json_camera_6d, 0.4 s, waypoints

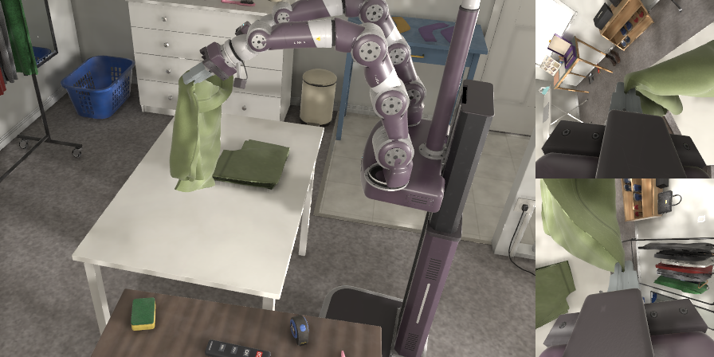R -131 -389 1718, -80 51 33, -61 -68 -41, 3. L -209 -264 1426, -85 42 34, 48 30 82, 4. Base. Camera 1264, 3 -81 -59
{"right": {"position": [-0.131, -0.389, 1.718], "rotation": [-0.012, 0.527, -0.850, -0.606, -0.680, -0.413], "gripper": 0.003}, "left": {"position": [-0.209, -0.264, 1.426], "rotation": [-0.240, -0.858, 0.455, 0.478, 0.303, 0.825], "gripper": 0.004}, "base": [0.000, 0.000, 0.000]}

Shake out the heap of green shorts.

{"right": {"position": [-0.132, -0.389, 1.718], "rotation": [-0.017, 0.527, -0.850, -0.610, -0.679, -0.409], "gripper": 0.000}, "left": {"position": [-0.209, -0.265, 1.425], "rotation": [-0.239, -0.858, 0.455, 0.477, 0.304, 0.825], "gripper": 0.003}, "base": [0.000, 0.000, 0.000]}
